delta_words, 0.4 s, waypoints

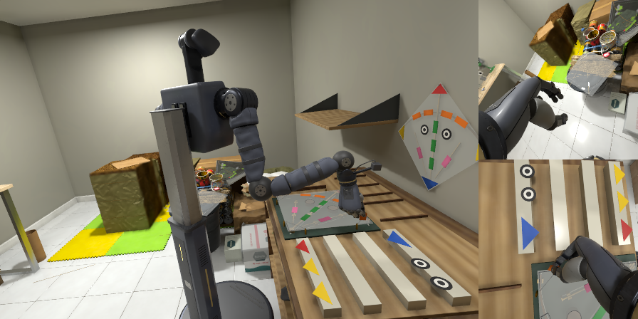R 409 487 803, 51 79 35, -41 58 -71, 0, tips 15 39 124, 18 50 125, 7 45 63, -10 42 56, -22 42 51. L -251 319 1614, 0 100 0, 72 0 -69, 33, tips 15 -23 125, 24 -71 126, 6 -71 125, -10 -40 66, -21 -39 59. Base. Camera 1427, -3 27 96, 99 11 0

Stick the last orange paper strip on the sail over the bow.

R right 19 away 100 tipaway 3 ccw 23 tipleft 1t501508497i501492498m500500500r500500500l501500500 L right 0 open 1t500500500i500500500m500500500r500500500l500500500 B500500500
